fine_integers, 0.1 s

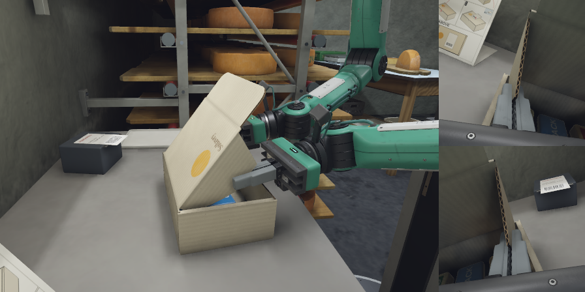R 512 -132 117, 98 -12 -15, -14 -98 -11, 2. L 511 81 114, 98 12 -15, 13 -99 10, 2. Base. Camera 656 484 337, -25 -90 -36, -97 26 1
51201,-13176,11722,23675,-2790,20403,215,51142,8141,11405,-23564,-2668,-20455,216,0,0,0

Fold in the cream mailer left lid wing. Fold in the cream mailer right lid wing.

51220,-13098,11591,23842,-2759,20273,30,51148,8075,11320,-23717,-2654,-20380,1806,3,0,4
